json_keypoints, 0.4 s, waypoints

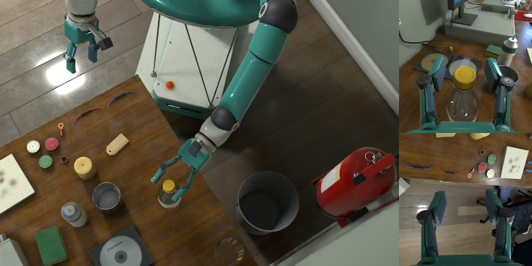R 537 -219 290, 42 -2 -91, 77 -51 38, 58. L 789 69 216, 87 -46 -17, -46 -89 0, 58. Camera 1059 163 1531, -31 -3 -95, -23 97 4
{"right": {"points": [485.8, -216.1, 398.2, 506.8, -199.0, 275.0, 566.7, -238.7, 304.2]}, "left": {"points": [684.7, 123.6, 236.5, 771.4, 34.4, 215.6, 807.4, 103.1, 215.5]}}

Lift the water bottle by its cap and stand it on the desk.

{"right": {"points": [485.8, -216.0, 398.5, 506.5, -199.1, 275.3, 566.6, -238.7, 304.4]}, "left": {"points": [668.9, 132.4, 243.0, 750.3, 33.3, 221.9, 796.6, 121.5, 221.8]}}
